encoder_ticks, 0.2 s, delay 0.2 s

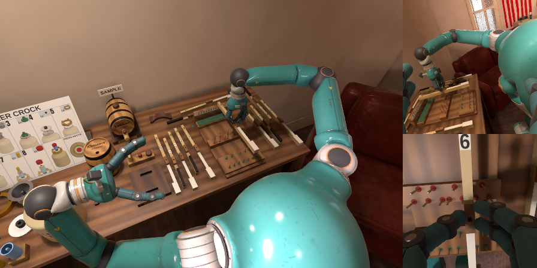R joints 123 68 -83 104 -76 91 -22, 499 -181 140, 0 -6 -100, -10 -99 6, 7, tips 0 -12 145, 12 12 147, -12 12 146. L joints 53 53 52 118 -33 95 -119, 279 273 393, -8 -99 -7, -93 10 -35, 126, tips 0 75 145, 12 -74 147, -12 -74 147. Torso joints 386. Base. Camera -67 315 893, 57 -32 -75, -49 -87 0
3446,2825,1105,3236,1184,3079,1797,7,0,-12,145,12,12,147,-12,12,146,2652,2648,2638,3387,1669,3134,690,126,0,75,145,12,-74,147,-12,-74,147,386,0,0,2048

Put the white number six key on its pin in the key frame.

3455,2766,1093,3230,1186,3060,1844,0,0,0,140,12,2,143,-12,2,143,2652,2648,2639,3387,1669,3134,690,126,0,75,145,12,-74,147,-12,-74,147,386,0,0,2048
